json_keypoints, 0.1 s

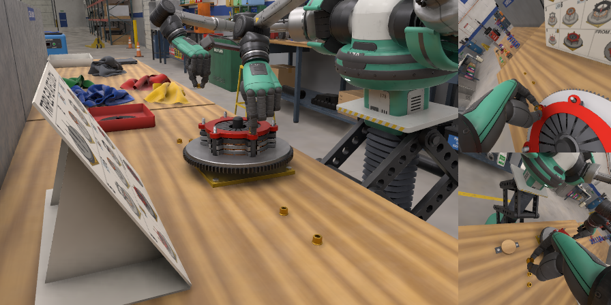R 450 -290 160, 0 1 -100, -64 76 1, 1, tips 16 36 124, 16 58 126, 7 45 63, -10 43 56, -22 42 50. L 448 81 120, 0 0 -100, -25 -97 0, 1, tips 16 -35 124, 16 -59 126, 7 -44 73, -10 -40 65, -21 -40 59. Base. Camera 797 820 342, -35 -88 -32, -93 37 -1
{"right": {"points": [450.5, -290.9, 280.1, 456.9, -298.1, 160.0, 443.4, -282.1, 160.2], "thumb": [15.5, 35.5, 123.9], "index": [15.7, 58.2, 125.6], "middle": [6.5, 44.9, 62.8], "ring": [-10.1, 43.1, 55.6], "little": [-22.0, 42.0, 50.4]}, "left": {"points": [448.2, 81.0, 240.1, 445.3, 70.3, 120.1, 450.6, 90.8, 120.0], "thumb": [15.6, -35.3, 124.4], "index": [15.9, -58.7, 125.8], "middle": [6.6, -44.0, 72.6], "ring": [-9.8, -40.1, 64.6], "little": [-21.2, -39.5, 58.5]}, "base": [0.0, 0.0, 0.000]}

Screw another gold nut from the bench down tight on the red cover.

{"right": {"points": [450.4, -290.4, 280.6, 456.7, -297.5, 160.5, 443.5, -281.9, 160.7], "thumb": [16.4, 47.4, 119.9], "index": [17.7, 44.4, 120.6], "middle": [6.5, 44.3, 62.9], "ring": [-10.2, 43.3, 55.5], "little": [-21.3, 41.2, 51.1]}, "left": {"points": [449.0, 84.7, 239.8, 441.6, 75.5, 120.0, 455.2, 90.8, 119.7], "thumb": [16.2, -47.7, 119.9], "index": [17.7, -43.8, 120.2], "middle": [6.6, -44.0, 69.7], "ring": [-9.8, -40.1, 61.7], "little": [-20.4, -39.5, 56.1]}, "base": [0.1, 0.0, 0.000]}
